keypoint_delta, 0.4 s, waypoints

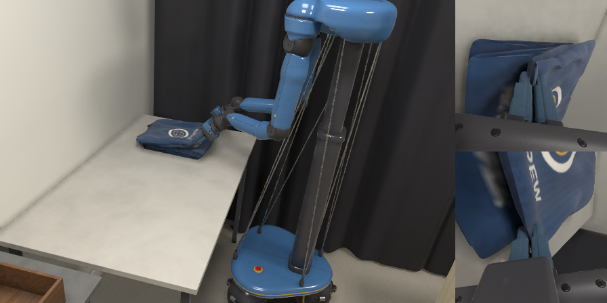R -30 856 1993, -70 70 15, -68 -72 15, 7. L -76 855 1776, -70 70 15, -69 -71 14, 7. Base. Camera 945, 5 45 89, 99 -10 0

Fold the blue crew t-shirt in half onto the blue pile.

R526517494499498501505504500 L526516494506505499500499500 B500500500
